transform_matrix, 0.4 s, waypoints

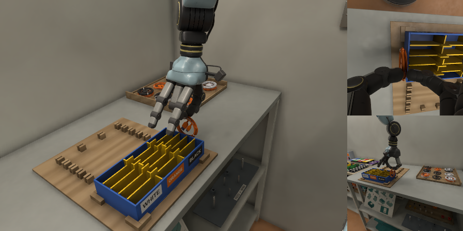R 599 2 981, -1 16 -99, -10 98 16, 4, tips 0 -15 158, 30 113 166, 0 12 160, -30 113 166. Base. Camera 180 476 1339, 62 -62 -49, -73 -68 -5
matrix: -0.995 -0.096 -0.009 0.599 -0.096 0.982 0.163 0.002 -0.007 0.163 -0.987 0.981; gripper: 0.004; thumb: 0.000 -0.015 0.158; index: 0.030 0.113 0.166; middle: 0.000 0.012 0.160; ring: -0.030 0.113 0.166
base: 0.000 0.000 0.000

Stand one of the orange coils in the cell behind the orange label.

matrix: -0.990 0.140 0.035 0.601 0.144 0.975 0.168 0.016 -0.011 0.171 -0.985 1.018; gripper: 0.000; thumb: 0.000 -0.008 0.154; index: 0.030 0.100 0.174; middle: 0.000 0.001 0.154; ring: -0.030 0.100 0.174
